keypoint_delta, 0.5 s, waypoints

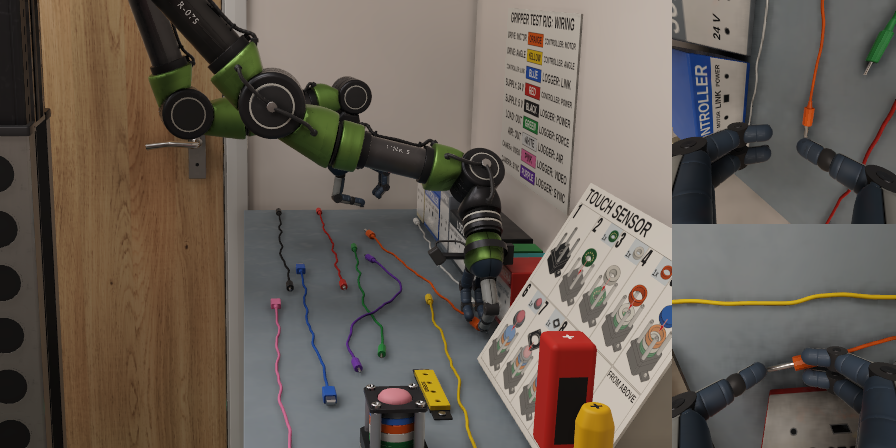R 233 514 1461, 0 100 0, -10 0 100, 33, tips 0 -26 129, 12 25 130, -12 25 130. L 82 447 2063, 48 87 13, -84 50 -19, 23, tips 0 21 129, 12 -19 131, -12 -19 131. Base. Camera 527, 0 23 97, 100 -1 0

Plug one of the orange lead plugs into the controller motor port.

R456505496500501495501501504t500500500i500500500m500500500 L500500501505498499497502497t500500500i500500500m500500500 B500501500
